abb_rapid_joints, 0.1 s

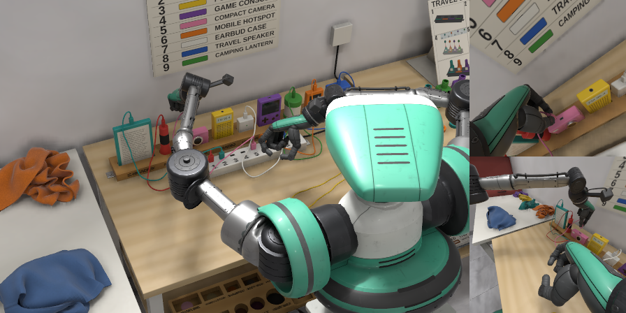R joints 105 47 -93 113 105 -41 33, 443 35 173, -36 43 -82, 77 64 0, 10, tips 18 29 106, 18 65 108, 7 43 74, -10 40 66, -21 39 60. L joints 99 24 -86 53 67 -60 35, 748 160 128, 1 -1 -100, -100 -1 -1, 0, tips 14 -38 125, 16 -57 127, 7 -44 64, -10 -42 57, -22 -41 52. Torso joints 199. Base. Camera -657 651 1324, 67 -31 -67, -41 -91 1
T_ROB_R: MoveAbsJ [105.1,46.8,-93.2,113.2,105.1,-41.5,33.0], vmax, fine, tool0;
T_ROB_R: g_MoveTo 10.1;
T_ROB_R: Set_thumb [17.6,29.0,106.4];
T_ROB_R: Set_index [17.9,65.2,108.1];
T_ROB_R: Set_middle [6.6,43.1,73.8];
T_ROB_R: Set_ring [-9.7,40.5,65.7];
T_ROB_R: Set_little [-21.1,38.9,59.7];
T_ROB_L: MoveAbsJ [99.4,23.6,-86.2,53.1,67.0,-59.9,35.0], vmax, fine, tool0;
T_ROB_L: g_MoveTo 0.0;
T_ROB_L: Set_thumb [14.1,-38.1,125.1];
T_ROB_L: Set_index [16.1,-56.6,126.7];
T_ROB_L: Set_middle [6.6,-44.3,64.0];
T_ROB_L: Set_ring [-10.2,-42.4,56.9];
T_ROB_L: Set_little [-21.8,-41.4,51.7];
Set_torso [199.3];
Set_base [0.0,0.0,0.0];

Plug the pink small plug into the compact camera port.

T_ROB_R: MoveAbsJ [105.1,46.8,-93.1,113.1,105.2,-41.5,33.0], vmax, fine, tool0;
T_ROB_R: g_MoveTo 10.7;
T_ROB_R: Set_thumb [17.5,29.0,106.4];
T_ROB_R: Set_index [18.1,65.0,108.1];
T_ROB_R: Set_middle [6.6,43.1,73.9];
T_ROB_R: Set_little [-20.8,38.8,59.7];
T_ROB_L: MoveAbsJ [99.3,23.6,-86.2,53.2,66.9,-59.9,35.1], vmax, fine, tool0;
T_ROB_L: Set_thumb [15.5,-46.5,122.6];
T_ROB_L: Set_index [17.4,-48.2,124.1];
T_ROB_L: Set_middle [6.6,-43.9,67.0];
T_ROB_L: Set_ring [-10.3,-42.1,58.2];
T_ROB_L: Set_little [-21.1,-40.5,53.2];
Set_base [0.0,-0.1,0.0];
